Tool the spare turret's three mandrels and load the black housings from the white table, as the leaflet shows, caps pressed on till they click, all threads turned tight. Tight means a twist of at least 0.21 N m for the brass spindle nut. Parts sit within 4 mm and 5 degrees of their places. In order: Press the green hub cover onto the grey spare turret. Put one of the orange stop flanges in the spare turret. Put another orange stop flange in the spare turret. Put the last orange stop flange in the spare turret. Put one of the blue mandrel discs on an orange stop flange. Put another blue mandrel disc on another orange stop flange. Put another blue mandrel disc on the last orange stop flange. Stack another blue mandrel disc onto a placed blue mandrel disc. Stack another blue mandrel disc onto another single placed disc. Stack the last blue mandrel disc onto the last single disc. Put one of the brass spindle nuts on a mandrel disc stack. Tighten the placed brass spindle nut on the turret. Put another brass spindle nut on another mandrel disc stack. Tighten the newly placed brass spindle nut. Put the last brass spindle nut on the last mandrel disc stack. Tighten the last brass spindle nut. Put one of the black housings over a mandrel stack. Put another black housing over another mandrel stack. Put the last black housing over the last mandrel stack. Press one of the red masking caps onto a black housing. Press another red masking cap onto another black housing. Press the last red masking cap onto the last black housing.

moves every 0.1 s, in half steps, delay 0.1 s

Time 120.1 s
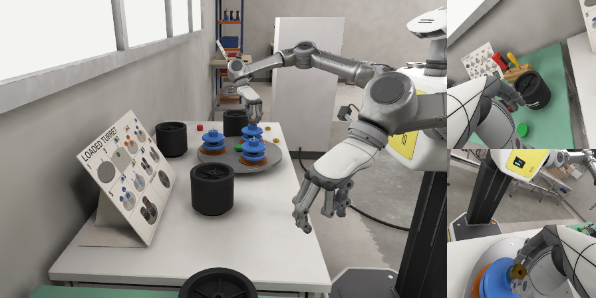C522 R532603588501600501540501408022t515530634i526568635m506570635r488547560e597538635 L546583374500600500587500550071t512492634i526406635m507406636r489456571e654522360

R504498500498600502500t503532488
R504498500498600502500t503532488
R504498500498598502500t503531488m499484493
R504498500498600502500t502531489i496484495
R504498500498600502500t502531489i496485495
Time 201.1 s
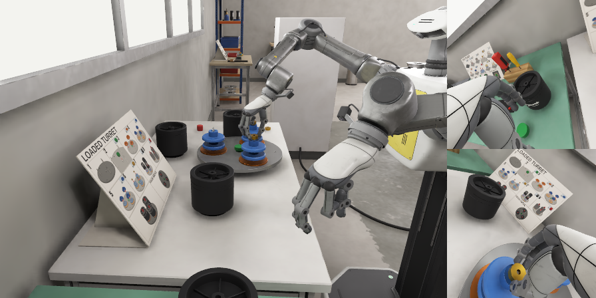C522 R529603541500600500405500470026t515529635i526571636m507571635r489543571e591516618 L546583374500600500587500550071t512492634i526406635m507406636r489456571e654522360

R502500502500512500500t502521494i498489497m500492497r500500497
R502498502500524500500t502524492i498488496m500491496r500500497e491486476
R502498502500542500500t502519494i498490497m500495498r500500497
R502498500500564500500t501515496i498492498m500497499r500500497
R500498500502590500500t501516495i498491497m500496498r500500497
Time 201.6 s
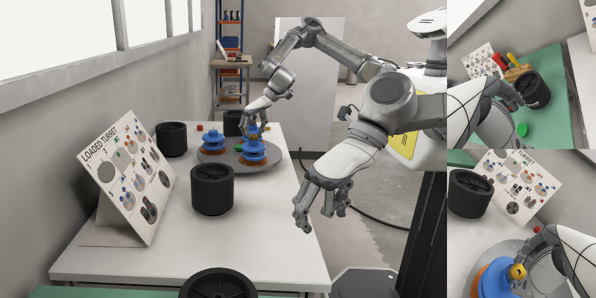C522 R529603541500600499400500494024t515530634i526570636m507570634r489543567e588512611 L546583374500600500587500550071t512492634i526406635m507406636r489456571e654522360

R500498500502608500500t501518495i499490497m500495498r500500497e453484398
R500498500502614500500t501519495r500501497
R500498502502614500500t502520494r500501497
R500498502502614498500t502520494e458518408
R500498502502614498500t501520494r500501498
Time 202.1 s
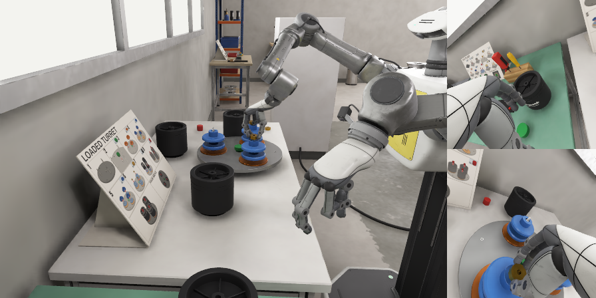C522 R529603541500600499438501579024t515529634i526570635m507570634r489544562e578512588 L546583374500600500587500550071t512492634i526406635m507406636r489456571e654522359

R500498504502614500500t501520494
R500498504500612500500t501519494r500501499
R500498504500614498500t501519494r499502499
R500498506500614498500t501519494e475552473
R500500506500614500500t501519495
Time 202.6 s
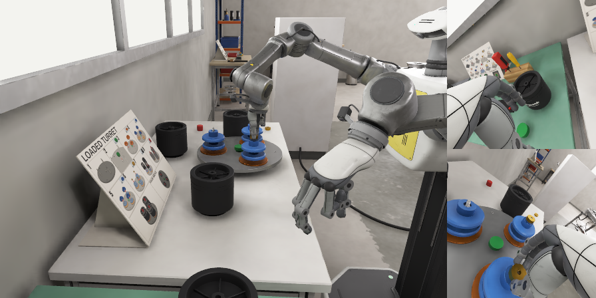C522 R529603540500600500535500594024t515530634i526570635m507570634r489547560e570523577 L546583374500600500587500550071t512492634i526406635m507406636r489456571e654522359

R500500506500612500500t501519494
R500498506498612500500t501519495
R502498506498614500500t501518495
R502500506498614500500t501518495e501530552
R502500506498614500500t501518495
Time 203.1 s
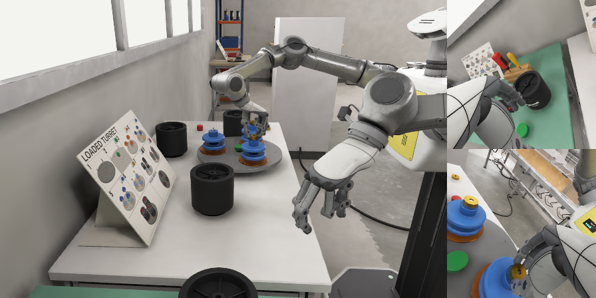C522 R529603540500600501598500520024t515530634i527570635m507570634r488547560e568533584 L546583374500600500587500550071t512492634i526406635m507406636r489456571e654522360

R504498506498614500500t501517495
R504498506496614500500t501517495
R504498506496614500500t501517495e541490596
R504498506496614500500t501517495
R504498504496614502500t501517495
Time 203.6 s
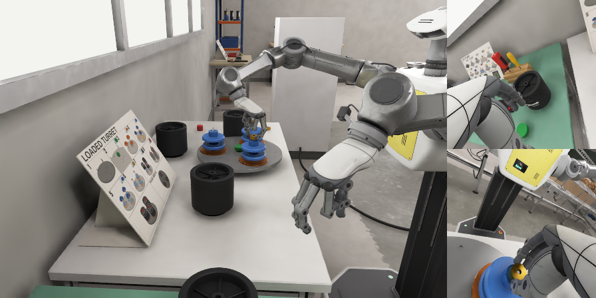C522 R529603540500600501568501427024t515530634i527570635m507570634r488547560e577531606 L546583374500600500587500550071t512492634i526406635m507406636r489456571e655522360

R504498504496614502500t501517495
R504498504496614502500t501518495
R504498504496602502500t501518495
R504498502498582502500t501517495
R504498502498552500500t501517495
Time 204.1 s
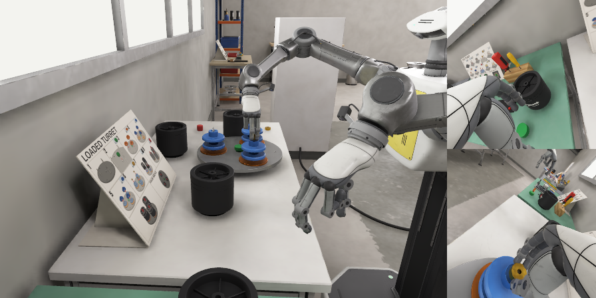C522 R529603541500600500479500402024t515531634i527570635m507571634r488547560e590520620 L546583374500600500587500550071t512492634i526406635m507406636r489456571e654522360

R504498502498524502500t501517495
Rt501517495
Rt501517495
Rt500511497i498492498m500497499
R502498502500498500500t500506499i499496499m500498500
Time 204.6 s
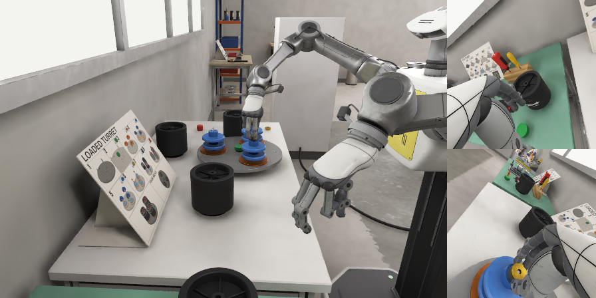C522 R529603541500600500463499407024t515531634i527570636m507571634r488547560e592518621 L546583374500600500587500550071t512492634i526406635m507406636r489456571e654522360

R502498502500492500500t500501500i500499500m500499500
R502498502500478500500t500499500i500501500m500500499
R502498502500460500500m500501500
R502500502500434500500i500501500m500501500e467542484
R502500502500408500500t500499500i500501500m500501500
